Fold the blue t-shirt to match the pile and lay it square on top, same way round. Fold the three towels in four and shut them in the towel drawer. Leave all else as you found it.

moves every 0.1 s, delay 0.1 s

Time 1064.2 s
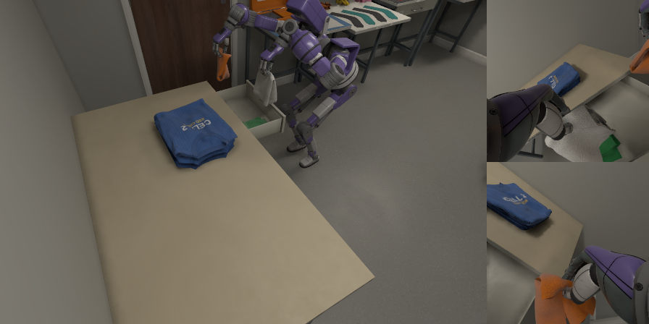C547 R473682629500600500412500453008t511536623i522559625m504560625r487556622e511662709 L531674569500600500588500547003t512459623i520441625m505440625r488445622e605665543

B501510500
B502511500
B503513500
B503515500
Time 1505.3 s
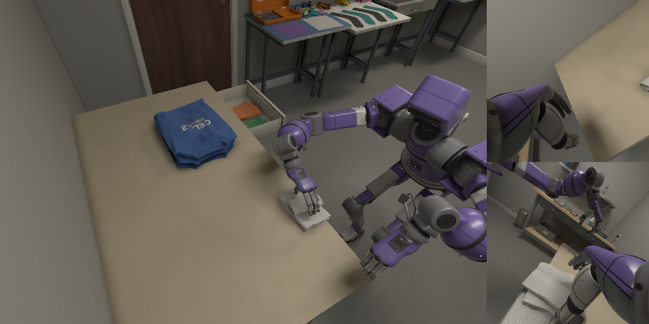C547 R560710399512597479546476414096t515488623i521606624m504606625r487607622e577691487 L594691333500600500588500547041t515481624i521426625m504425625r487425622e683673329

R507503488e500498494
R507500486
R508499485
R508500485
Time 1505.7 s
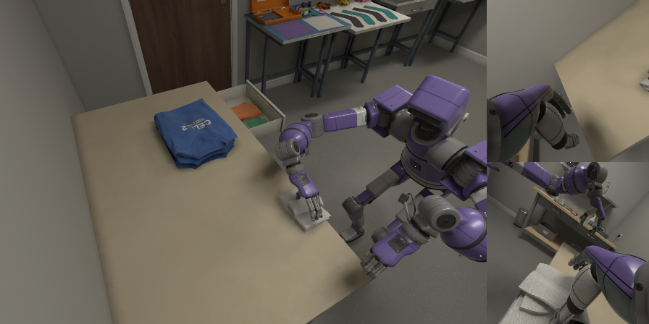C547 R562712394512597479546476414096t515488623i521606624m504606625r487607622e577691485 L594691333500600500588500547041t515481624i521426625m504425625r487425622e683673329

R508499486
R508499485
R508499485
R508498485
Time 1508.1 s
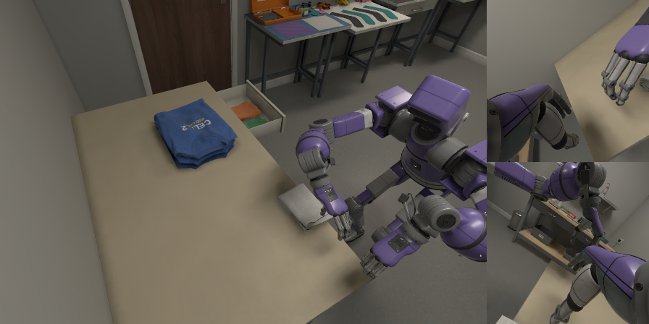C547 R576698369512597479546476414093t515493624i521601625m504601625r488602622e581682462 L594691333500600500588500547041t515481624i521426625m504425625r487425622e683673329

hold
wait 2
B496501500
B484505500
B470509500
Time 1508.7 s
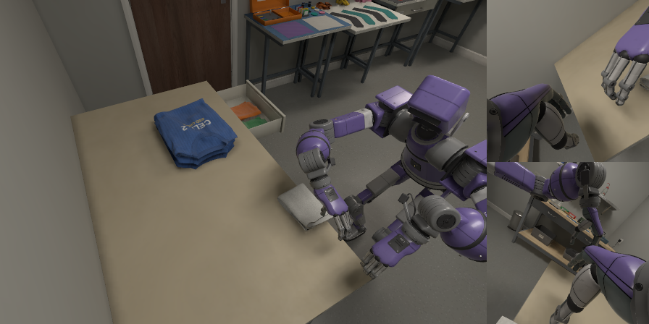C547 R576698369512597479546476414093t515492624i521601625m504601625r488602622e581682463 L594691333500600500588500547041t515481624i521426625m504425625r487425622e683673329

B462511500
B466510500
B480506500
hold
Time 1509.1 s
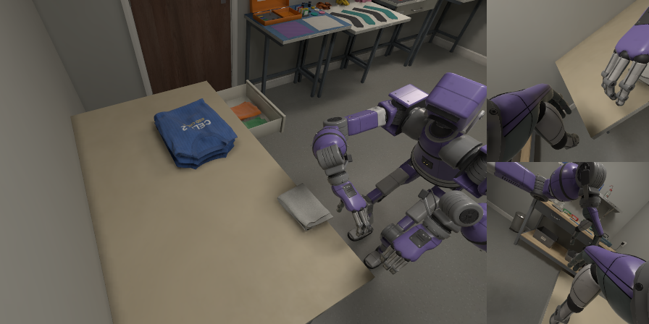C547 R592697372511597479546476414093t515492624i521601625m504601625r488602622e594682465 L610690336499600500588501547041t515481624i521426625m504425625r487425622e697673332

hold
hold
hold
hold
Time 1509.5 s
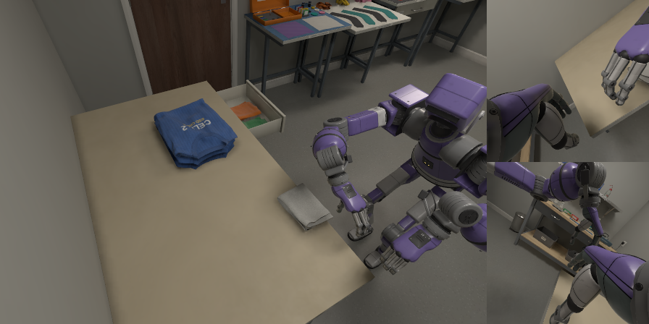C547 R591698372512597479546476414093t515492624i521601625m504601625r488602622e596682466 L609691336500600500588500547041t515481624i521426625m504425625r487425622e698673332

hold
R497500502501502500500t500501500i500499500m500499500r500499500
R495500504501505500500t500503500i500497500m500497500r500498500
R491500506501508500500t500506501i500496501m500498500r500497500
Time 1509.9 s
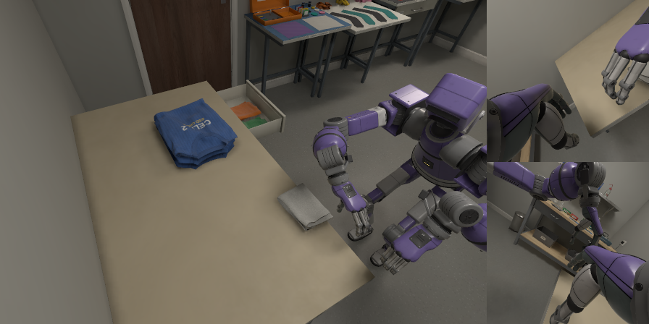C547 R591698372511597479545476414093t515493624i521601625m504601625r488602622e596682466 L609691336500600500588500547041t515481624i521426625m504425625r487425622e698673332

R488500507502510499500t500502500i500498500m500498500r500499500
R485500509503513499500t500502500i500498500r500496500
R484500511504516499500t500508501i500495500m500497500r500493500
R483501512504517500500t500504500i500497500m500495500r500497500
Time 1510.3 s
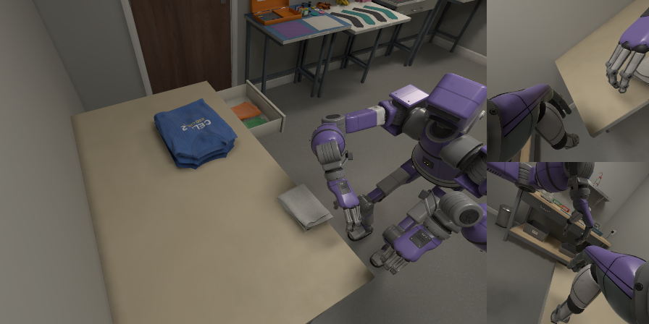C547 R585698376509598481529479407085t515498625i521596625m504598625r488597622e594681470 L609691336500600500588500547041t515481624i521426625m504425625r487425622e698673332

R483501511504516500500t500503500i500496500m500495500r500496500
R483500510504517499500t500501499i500496500m500495500r500496500
R484500510504517499500t500503500i500496500m500495500
R485501510503517500500t500503500i500496500m500495500r500496500
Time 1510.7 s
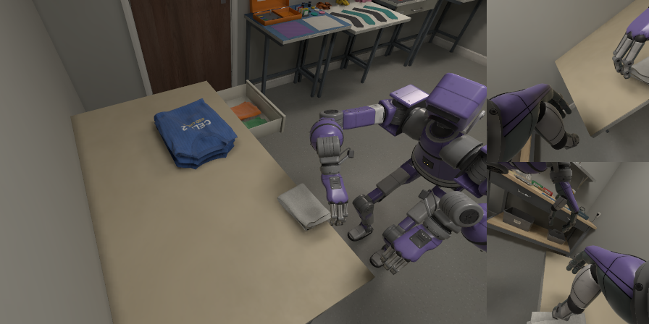C547 R578698380506599485506485401073t515503625i521590626m504592625r488591622e593680476 L609691336500600500588500547041t515481624i521426625m504425625r487425622e698673332

R486502510503516500500t500504500i500496500m500495500r500496500e497492511
R486502510504516499500i500496500m500495500r500496500
R486501509504517499500t500504500i500496500m500495500r500496500
R487502509504517499500t500504500i500496500m500495500r500495500
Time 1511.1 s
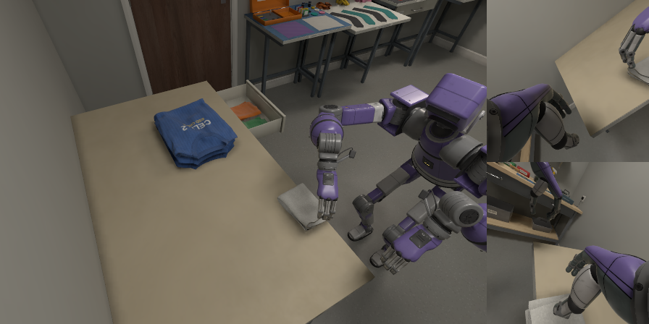C547 R573699384504599488485489402065t515506625i521586626m504586625r488587622e592677481 L609691336500600500588500547041t515481624i521426625m504425625r487425622e698673332

R487502509504517500500t500504500i500495500m500495500r500495500
R488502509504516500500t500504500i500495500m500495500r500495500
R489503508504516500500t500506500i500495500m500495500r500495500
R489504508504517499500t500504500i500495500m500495500r500495500
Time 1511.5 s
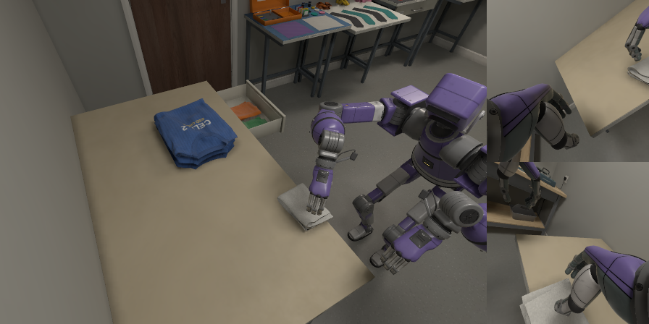C547 R567700388503600493460495409052t515512625i521579626m504579625r488580622e592675483 L609691336500600500588500547041t515481624i521426625m504425625r487425622e698673332

R489503508504517499500t500506500i500495500m500495500r500495500
R490503508504516500500i500495500m500495500r500495500
R490504507504517500500t500504500i500494500m500495500r500495500e501492498
R491505507504517499500t500504500i500495500m500496500r500495500
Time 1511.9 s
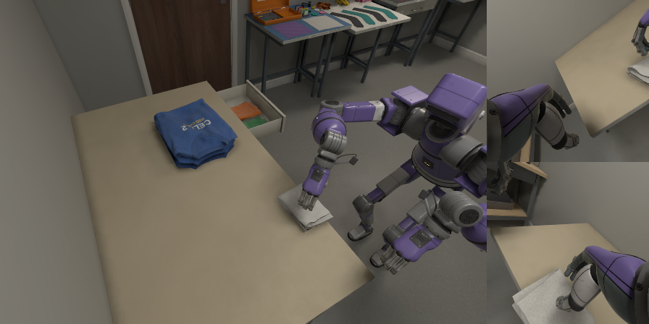C547 R563701392503600498439500421040t515518625i521573626m504572625r488574622e592673483 L609691336500600500588500547041t515481624i521426625m504425625r487425622e698673332

R491505507504517499500t500505500i500494500m500495500r500494500
R492509507504516500500t500505500
R492512506503516500500t500505500i500497500m500496500r500496500
R494520506501514500500t499505500m500498500
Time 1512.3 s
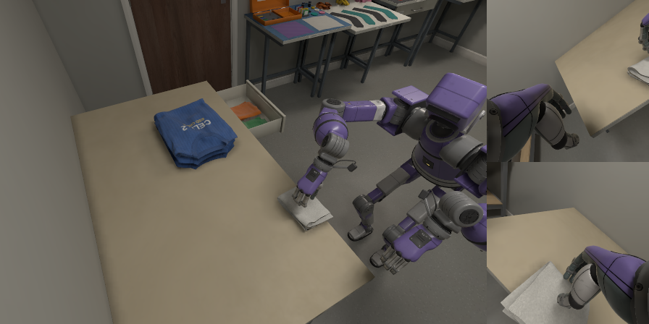C547 R559704395504600503422505438028t516523625i521566626m504567625r488568622e592671481 L609691336500600500588500547041t515481624i521426625m504425625r487425622e698673332

R495526505500512500500t500504499i500497499r500498500
R497525504500509500500t500511497i500493498m500497499
R498519502500507500500t500503500i500498500m500499500
R499510501t500507498i500497499m500498499
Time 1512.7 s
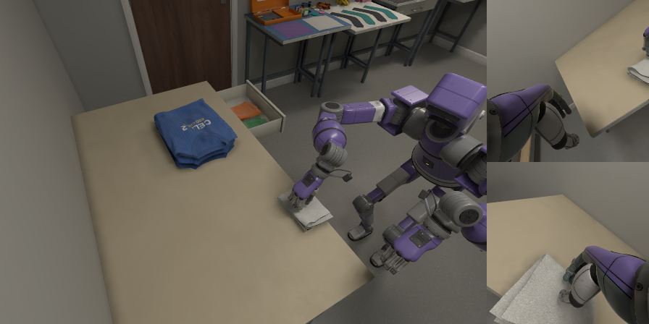C547 R557713397505600502413505451016t515532623i521561624m504564625r488565622e592675481 L609691336500600500588500547041t515481624i521426625m504425625r487425622e698673332

Rt500496501i500504501m500501500
Ri500503501
Rm500501501
hold
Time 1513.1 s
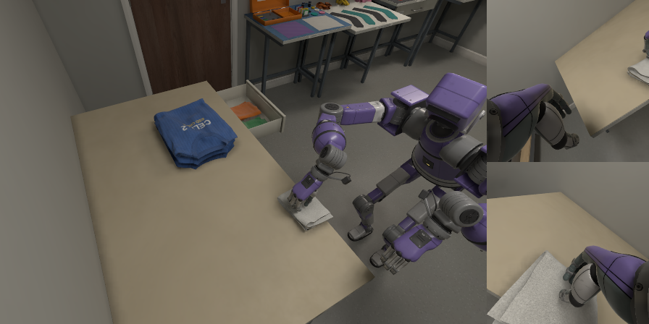C547 R557715397505600502412505453020t515530624i521564625m504565625r488565622e592676481 L609691336500600500588500547041t515481624i521426625m504425625r487425622e698673332

hold
R500501500
hold
R500502500
R500502500
R500502500
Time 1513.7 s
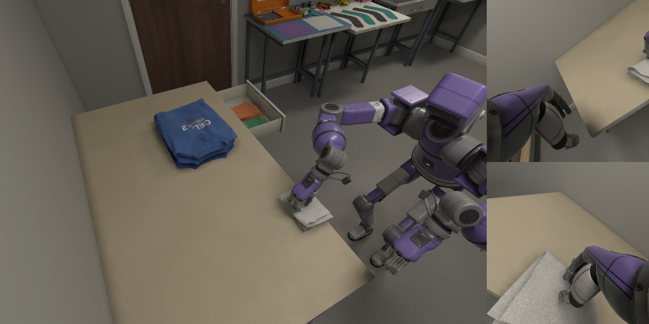C547 R557715397505600502412505452021t515529624i521564626m504565625r488565622e592677481 L609691336500600500588500547041t515481624i521426625m504425625r487425622e698673332

R500502500
R500502500
R500502500
hold
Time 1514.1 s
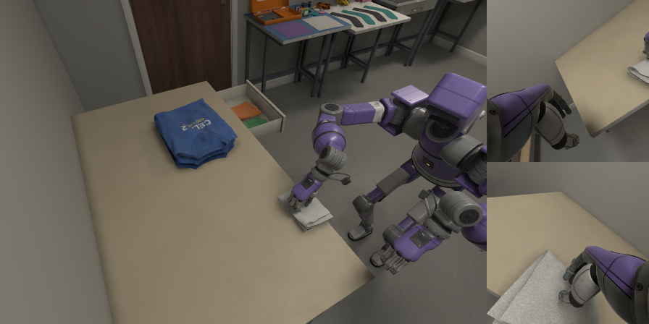C547 R557716397505600502412505452020t515529624i521564626m504564625r488565622e592677481 L609691336500600500588500547041t515481624i521426625m504425625r487425622e698673332

hold
R500501500
R500502500
Ri501501500
Rm500501500
hold
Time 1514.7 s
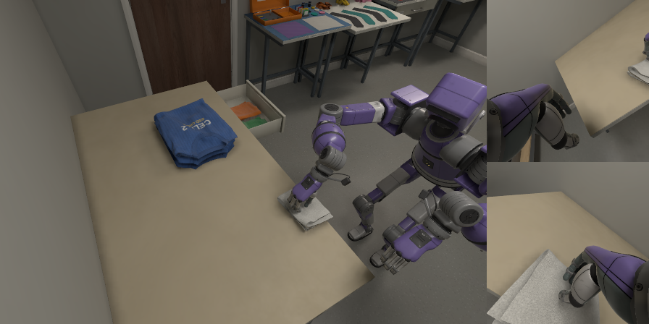C547 R557716397504600502412505452021t515529624i521564625m504565625r488565622e592677481 L609691336500600500588500547041t515481624i521426625m504425625r487425622e698673332

Ri500501500
R502501501
R503502501
R504502502t499500501
R505501503
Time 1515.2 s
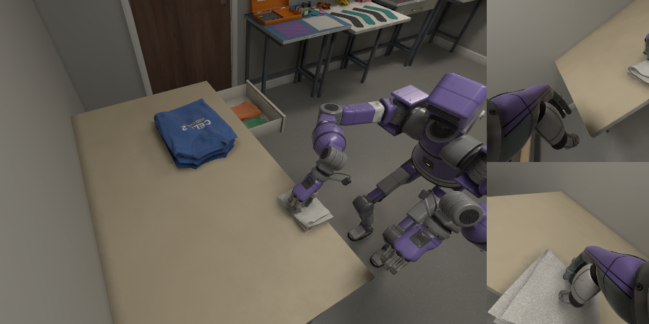C547 R558717397504600502412505453021t515529624i521565625m504565625r488565622e592677482 L609691336500600500588500547041t515481624i521426625m504425625r487425622e698673332

R506501503
R506501504
R506502504t500499500
R506502503
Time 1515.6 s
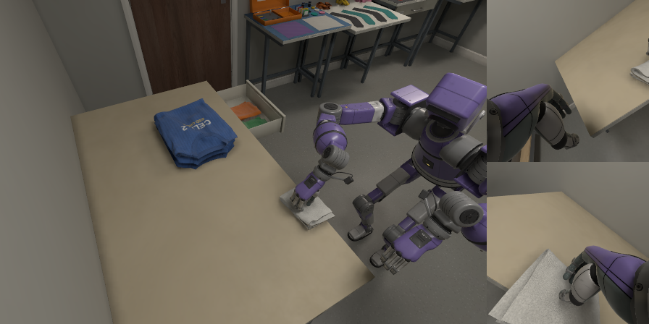C547 R560717398504600502412505452020t515530625i521565625m504565625r488565622e592678484 L609691336500600500588500547041t515481624i521426625m504425625r487425622e698673332

R505501502i500499500m499499500
R504501502t500498500
R503502502
R503502502
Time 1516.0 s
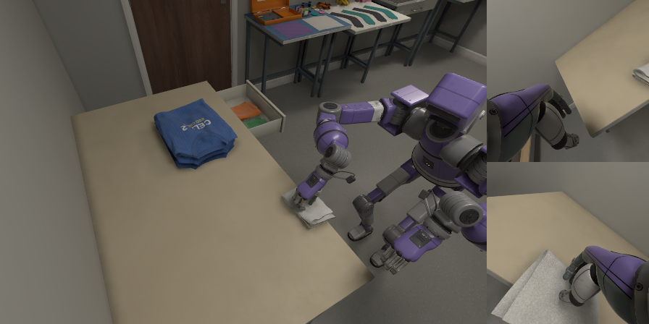C547 R562717399504600502412505452021t515529625i521565625m503565625r488565622e591678485 L609691336500600500588500547041t515481624i521426625m504425625r487425622e698673332

Rt501499500m501500500
hold
hold
Ri499500500
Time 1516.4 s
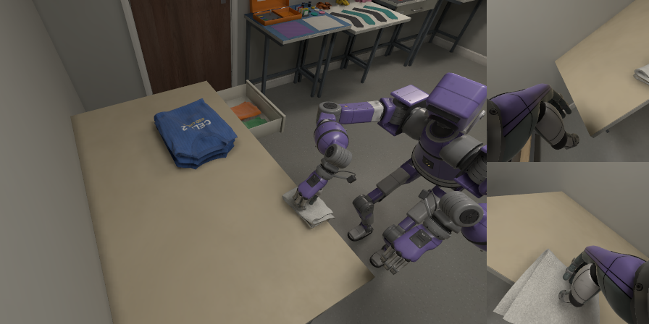C547 R563717400504600502412505452021t515529624i521565625m504565625r488565622e591678485 L609691336500600500588500547041t515481624i521426625m504425625r487425622e698673332

Rm500500501
hold
R500498500t500498500i500501500m500502500r499501499
R500493500500500501500m500502500
R500487500499500503500t500495500i500504500m500504500r500503500
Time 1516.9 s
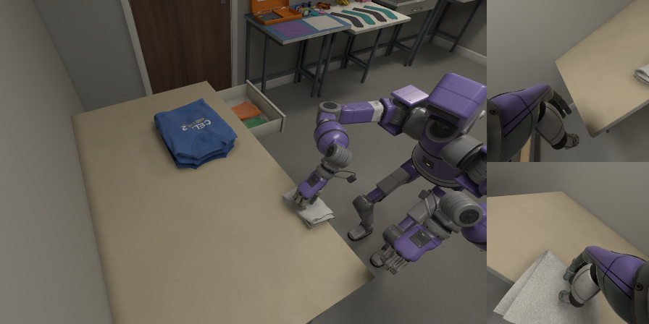C547 R563716400504600502412505452022t515528624i520565625m504565625r487566621e591678485 L609691336500600500588500547041t515481624i521426625m504425625r487425622e698673332

R500481500498500505500t500497500m500504500
R502480501497500506500t500496500i500505500m500505500r500505500
R503484501496500508500m500503500r500504500
R506491502495500510500t500496500i501505500m500504500r500505500
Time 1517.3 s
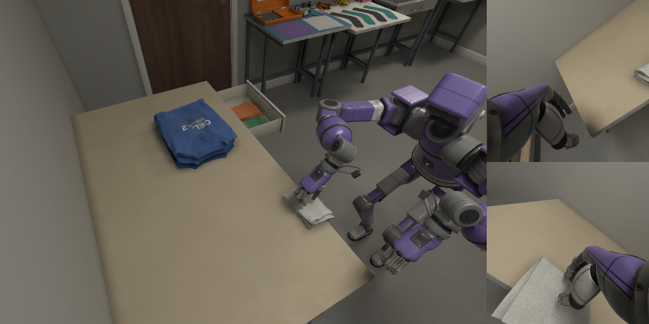C547 R563709400497600499412497452031t515524624i520570625m504570625r487570621e591675487 L609691336500600500588500547041t515481624i521426625m504425625r487425622e698673332

R509496504493500512500t500496500m500503500r500504500
R514500507492500513500t500495500i500504500m500504500r500504500
R518501509492500514500t500495500i500504500m500504500r500505500e500505518
R521501509493500514500t500496500i500504500m500504500r500504500
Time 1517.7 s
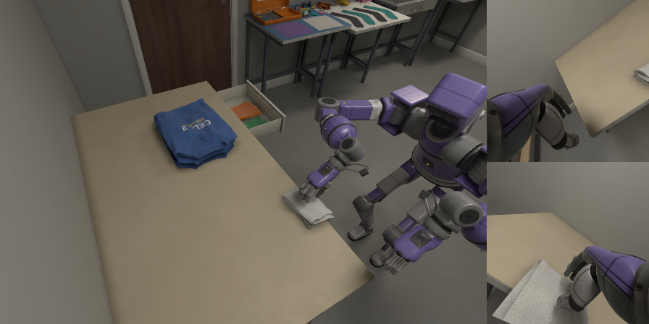C547 R567707402480597489414477454041t515519624i521575625m504575625r487575621e591677492 L609691336500600500588500547041t515481624i521426625m504425625r487425622e698673332

R522501509493500514500t500495500i500505500m500505500r500505500
R522502510493500514500
R522502510492500514500t500494500i500505500m500506500r500506500
R520502509492500514500t500496500m500504500r500504500e501509505
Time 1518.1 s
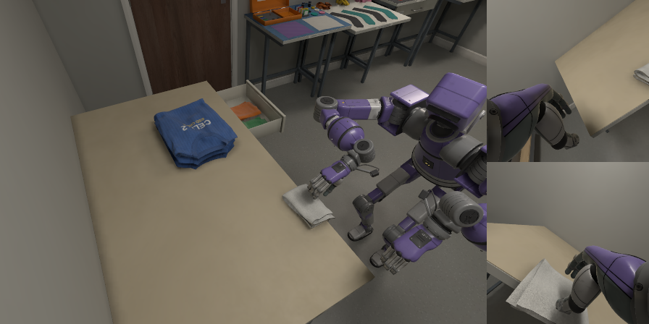C547 R574707405462591481420458457051t515514624i521580625m504580626r487580621e591680498 L609691336500600500588500547041t515481624i521426625m504425625r487425622e698673332

R519503508493500514500t500495500i500505500m500505500r500505500
R517505508492500514500
R515508508492501515500t501496500i500504500m500504500r500504500
R514513507492501515500t501496500i500504500m500504500r500503500
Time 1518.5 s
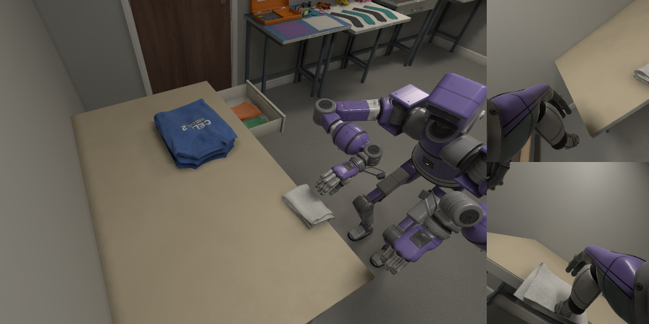C547 R582708408443577469433436464063t514508624i521586625m504586625r487586621e592685500 L609691336500600500588500547041t515481624i521426625m504425625r487425622e698673332

R514516506492500516500t500496500r500503500e503521496
R514519506491500516500t500496500i500504500m500504500r500504500e504522495
R513521505491500516500e506527496
R511522505492500515500t500497500i500503500m500503500r500503500e509532499
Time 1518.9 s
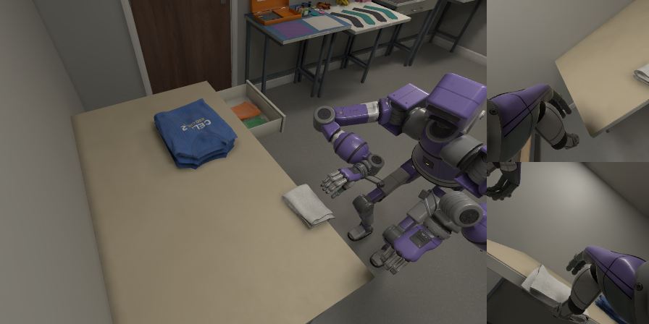C547 R587714411428558461449418473072t515503624i521590625m504591626r487591621e593693499 L609691336500600500588500547041t515481624i521426625m504425625r487425622e698673332

R509521504494500513500e511534502
R507515503495500510500t500498500i500502500r500502500e510528504
R505512502496500507500i500501500m500501500e508521504
R503508502497500505500e506513503
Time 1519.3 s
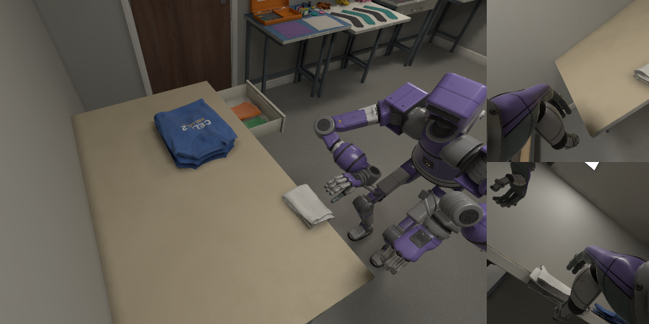C547 R590721412420541457464409481077t515501624i521593625m504593625r487594621e597706499 L609691336500600500588500547041t515481624i521426625m504425625r487425622e698673332

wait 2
R500500500
hold
R499500499
R497501498500500501500e502504502
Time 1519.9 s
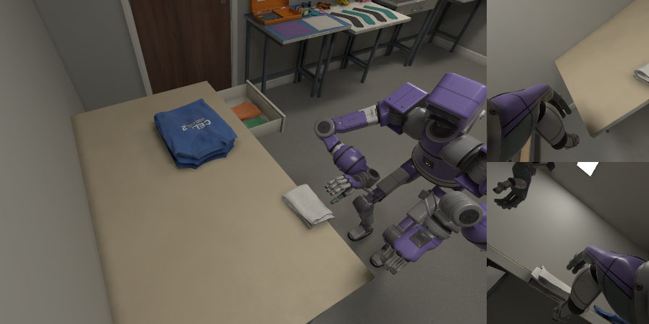C547 R591722412418538456467407482078t515500624i521593625m504593625r487594621e598709500 L609691336500600500588500547041t515481624i521426625m504425625r487425622e698673332

R496502497499500502500t500499500i500501500m500501500r500501500e503506502
R495503497499500502500e503506502
R496501496499499502500e502504500
R496502496499499502500e501504500
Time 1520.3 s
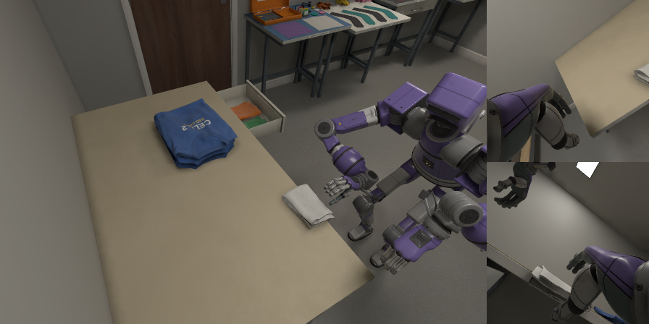C547 R589723411418536456468407483079t515499624i521594625m504594625r487595622e599711500 L609691336500600500588500547041t515481624i521426625m504425625r487425622e698673332

R495502497499500502500t500499500i500502500m500502500r500501500e501503500
R495501497499500502500
R495501497499500502500i500501500m500501500
R496502497
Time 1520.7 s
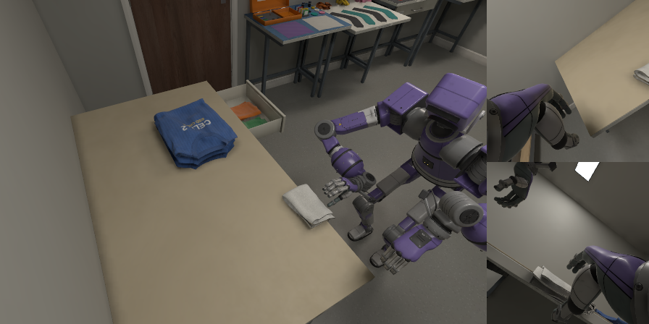C547 R588723410417533455471406484081t515499624i521595625m504595626r487595622e600712500 L609691336500600500588500547041t515481624i521426625m504425625r487425622e698673332

R495502497499500502500
R495501497499500502500
R495501497499500502500t500499500r500501500
R495500496
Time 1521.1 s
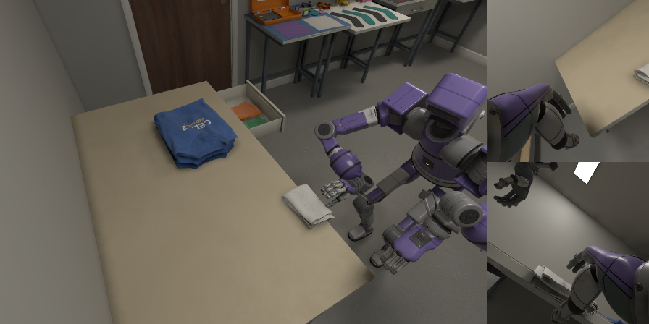C547 R585724409416530455474405485082t515498624i521596625m504596626r487596622e600713499 L609691336500600500588500547041t515481624i521426625m504425625r487425622e698673332

R495500496
R495500497
R495500498499500501500
R495500497
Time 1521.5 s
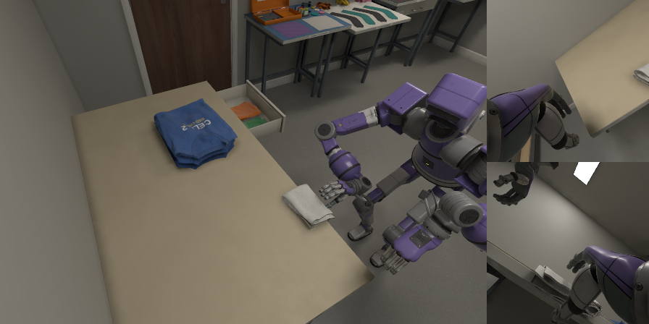C547 R583724407416529455475404486083t515497624i521596625m504596626r487596622e600713499 L609691336500600500588500547041t515481624i521426625m504425625r487425622e698673332

R495500497
R495500497
R495500497
R495500497
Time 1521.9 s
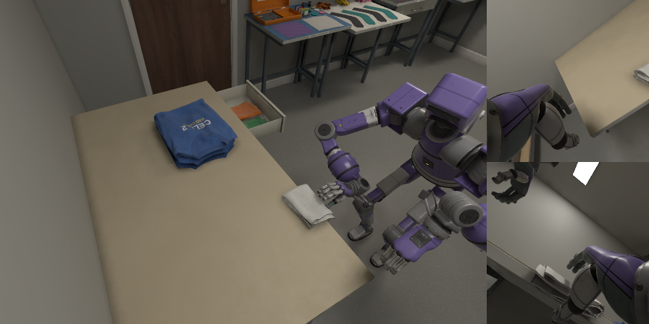C547 R581724406415528455475404487083t515497624i521596625m504596626r487596622e600713498 L609691336500600500588500547041t515481624i521426625m504425625r487425622e698673332

R494500498
R494500498e498496498
R494500497
R495500497
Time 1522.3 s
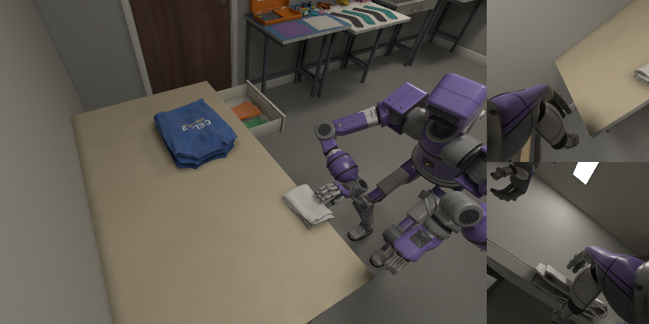C547 R579724405415528455475404487083t515497624i521596625m504596626r487596622e599712498 L609691336500600500588500547041t515481624i521426625m504425625r487425622e698673332

R495500497
R495500497
R495500497
R495500497
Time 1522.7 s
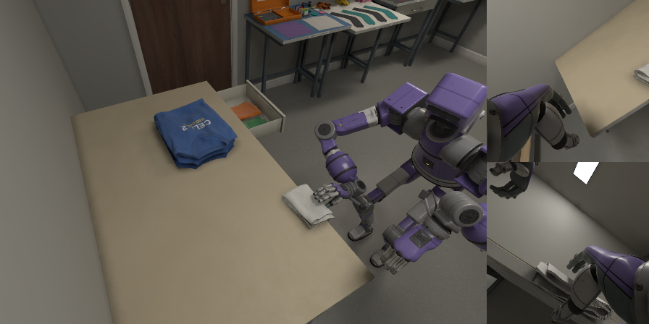C547 R577724404415528454475404487083t515497624i521596625m504596626r487596622e599711497 L609691336500600500588500547041t515481624i521426625m504425625r487425622e698673332

R495500497
R495498497
R496497498
R496496498
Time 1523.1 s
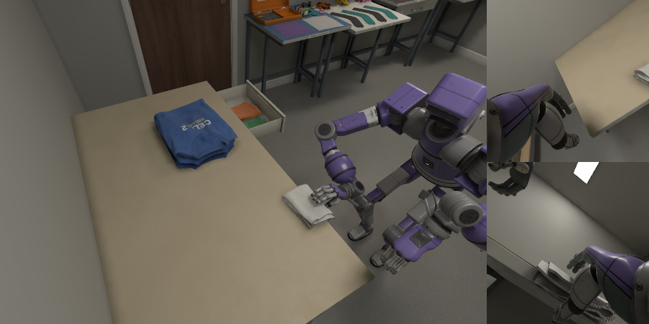C547 R575723403415528455475404487083t515497624i521596625m504596626r487596622e599711496 L609691336500600500588500547041t515481624i521426625m504425625r487425622e698673332

R497496498
R497495498
R498495499
hold
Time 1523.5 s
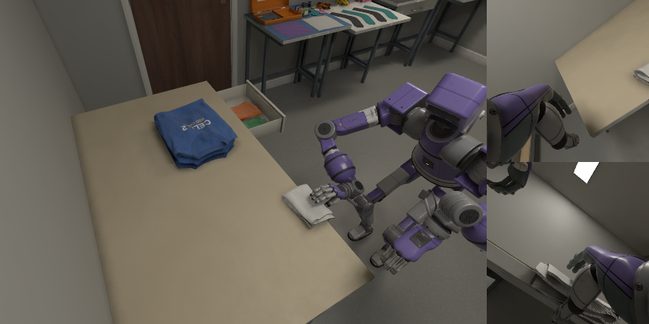C547 R573722402415528455475404487083t515497624i521596625m504596626r487596622e598710496 L609691336500600500588500547041t515481624i521426625m504425625r487425622e698673332

hold
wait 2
Rt500502500r500497500
Rt500511501i499495501m500497500r500494500
Rt500501500i499500500m501500500r500498500
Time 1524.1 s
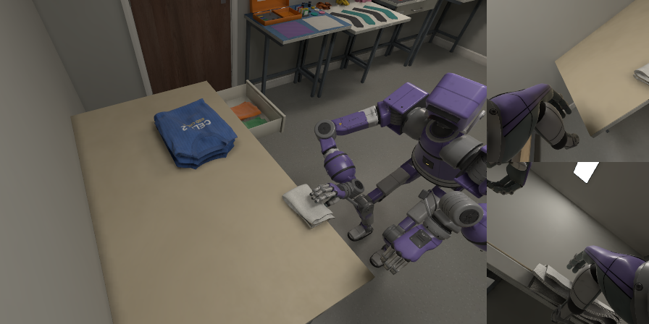C547 R573721402415528454475404487082t515499624i521595626m504596626r487595622e598710496 L609691336500600500588500547041t515481624i521426625m504425625r487425622e698673332

R501500500t500510501i500494501m500497500r500496500
Rt500498500i500502500m500499500r500499500
Rt500499500m499500500
R500501500t501508500i500497500m500497500r500499500
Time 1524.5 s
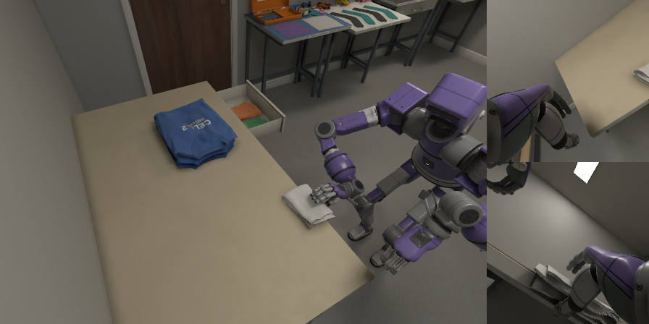C547 R573721402415528455475404487072t515506625i521592626m504593626r487591622e598710496 L609691336500600500588500547041t515481624i521426625m504425625r487425622e698673332

Rt501522499i500488501m500494500
Rt502528497i500484500m500492499
Rt500489499i500504499m500501500r500501500
Ri500507499m500502500r500501500
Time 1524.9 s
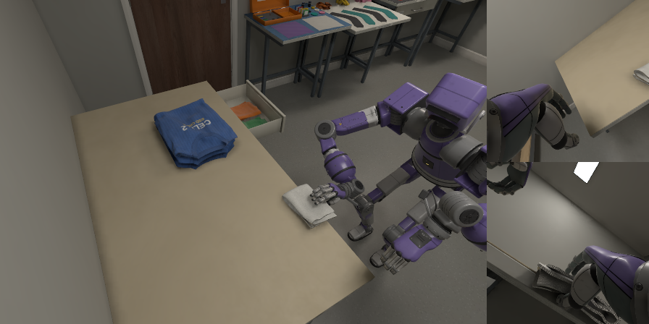C547 R573721402416528454475404487049t516521625i521582627m504587625r487590622e598710496 L609691336500600500588500547041t515481624i521426625m504425625r487425622e698673332

Rt499478500i500509499m500504500r500502500
Rt499492499
Rt500499500
Rr500497500
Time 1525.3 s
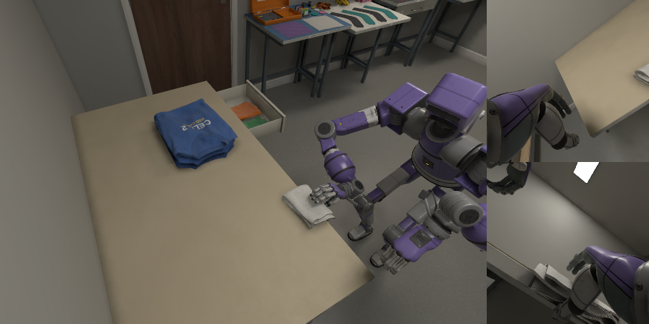C547 R573721402415528454475404487075t515501624i521591626m504591625r487592622e598710496 L609691336500600500588500547041t515481624i521426625m504425625r487425622e698673332

R501500501t500508501i500497500m500497500r500494500
Rt500501500i500499500m500499500r500499500
Rt500505500i500498500m500498500r500498500
Rt501514499i500492500m500496500r500497500
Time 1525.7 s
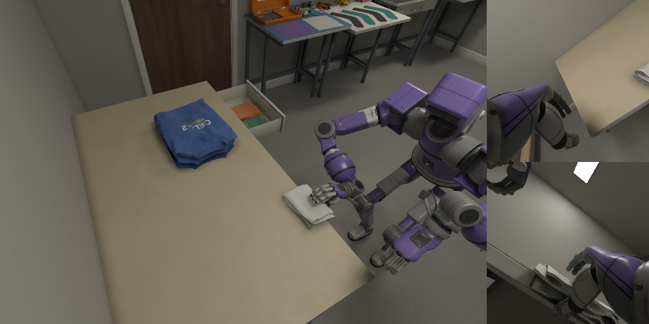C547 R573721402415528454475404487069t515505625i521590626m504589625r487588622e598710496 L609691336500600500588500547041t515481624i521426625m504425625r487425622e698673332

Rt500502500i500497500m500497500r500498500
Rt500505500i500496500m500496500r500495500
Rt499496500i500499500r500498500
R501501500t499500500
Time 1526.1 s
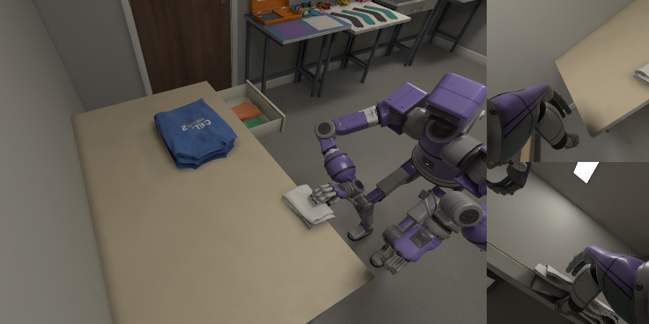C547 R573721402415528454475404487059t515512625i521585626m504586625r487585622e598710496 L609691336500600500588500547041t515481624i521426625m504425625r487425622e698673332

Rt500500499r500497500
Rt501510499i500495500m500498500r500496500e499497499
Rt500501500i500498500m500497500r500499500
hold
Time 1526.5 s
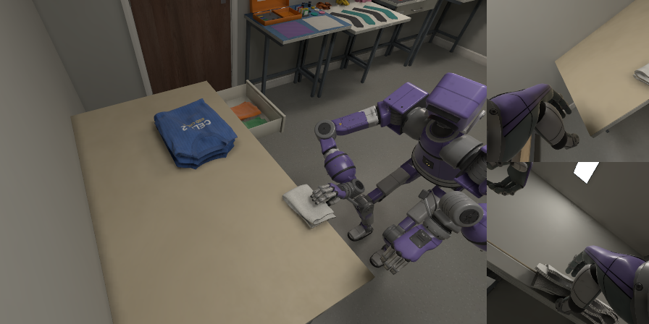C547 R574721402415528454475404487051t515516624i521581626m504583625r487581622e598710496 L609691336500600500588500547041t515481624i521426625m504425625r487425622e698673332

hold
Rt500501500i500498500m500497500r500498500
R501500501t500506500i500496500m500499500r500494500
Rt500501500i500499500m500499500r500499500
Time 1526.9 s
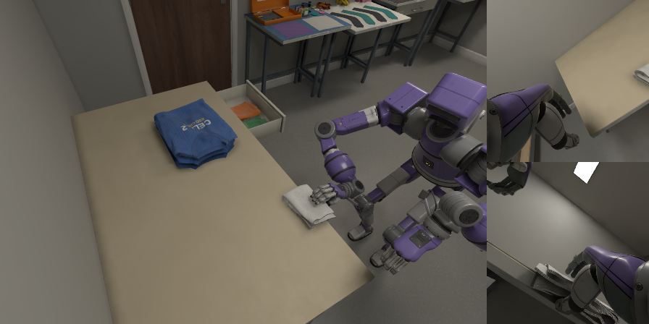C547 R574721402415528454475404487051t515514624i521580626m504580625r487580622e598709496 L609691336500600500588500547041t515481624i521426625m504425625r487425622e698673332

Ri500499500m500499500r501500500
Rt500501500i500498500r500499500
Ri500498500r500495500
Rt501511498i500494499m500497499r500495500
